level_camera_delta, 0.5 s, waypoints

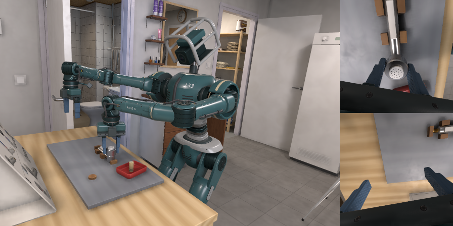R -449 293 1058, 0 100 -1, 71 -1 -70, 110. L -220 402 899, 0 100 1, 94 0 34, 43. Base. Camera 467, 2 24 97, 100 -7 0

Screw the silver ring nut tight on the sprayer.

R500501500501500500500 L500500500500515500490 B500500500
